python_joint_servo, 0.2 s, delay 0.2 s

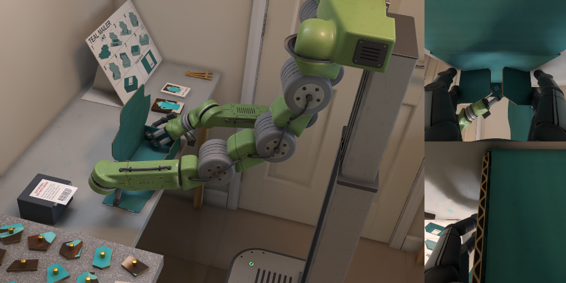R joints -23 -16 19 91 -14 -55 -42, 565 -90 32, 81 -5 -59, 2 100 -5, 12, tips 19 -14 144, 18 13 143, -18 12 144, -18 -16 145. L joints 15 17 26 39 92 -123 -155, 538 126 29, -5 -79 -61, 100 -6 0, 126, tips 18 76 145, 18 -76 145, -18 -76 146, -18 76 146. Torso joints 732. Base. Camera 62 1290 1135, 16 -78 -61, -96 -26 7
right.servo_j([-0.394, -0.273, 0.334, 1.592, -0.238, -0.967, -0.741])
right.gripper.move(0.012)
right.move_thumb(0.019, -0.014, 0.144)
right.move_index(0.018, 0.013, 0.143)
right.move_middle(-0.018, 0.012, 0.144)
right.move_ring(-0.018, -0.016, 0.145)
left.servo_j([0.258, 0.297, 0.460, 0.676, 1.608, -2.149, -2.701])
left.gripper.move(0.126)
left.move_thumb(0.018, 0.076, 0.145)
left.move_index(0.018, -0.076, 0.145)
left.move_middle(-0.018, -0.076, 0.146)
left.move_ring(-0.018, 0.076, 0.146)
torso.move(0.732)
base.move(0.000, 0.000, 0.000)

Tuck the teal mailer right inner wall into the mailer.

right.servo_j([-0.400, -0.259, 0.264, 1.541, -0.377, -0.824, -0.618])
right.gripper.move(0.024)
right.move_thumb(0.019, -0.020, 0.146)
right.move_index(0.018, 0.020, 0.146)
right.move_middle(-0.018, 0.020, 0.146)
right.move_ring(-0.018, -0.020, 0.146)
left.servo_j([0.256, 0.305, 0.455, 0.671, 1.604, -2.144, -2.703])
left.move_index(0.018, -0.075, 0.145)
left.move_middle(-0.018, -0.071, 0.147)
left.move_ring(-0.018, 0.072, 0.147)
torso.move(0.730)
